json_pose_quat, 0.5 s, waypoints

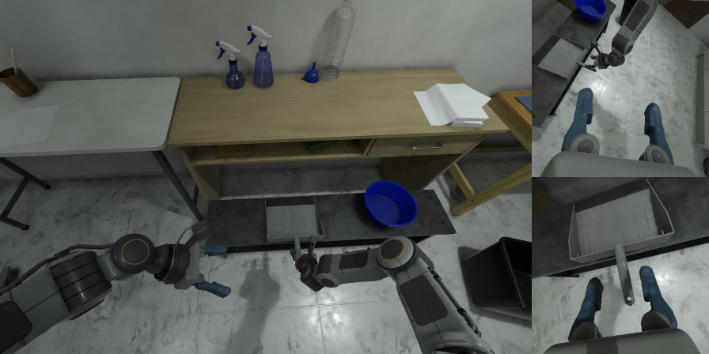R 387 -219 454, 60 -16 -79, -26 -97 0, 52. L 336 37 828, -22 -69 -69, -97 10 21, 72. Base. Camera 226 -22 1321, 51 -17 -84, -32 -95 0
{"right": {"position": [0.387, -0.219, 0.454], "rotation": [0.041, 0.937, -0.123, 0.323], "gripper": 0.052}, "left": {"position": [0.336, 0.037, 0.828], "rotation": [0.349, 0.644, -0.655, 0.185], "gripper": 0.072}, "base": [0.000, 0.000, 0.000]}

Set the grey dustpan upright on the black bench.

{"right": {"position": [0.377, -0.216, 0.475]}, "left": {"position": [0.336, 0.038, 0.828]}}
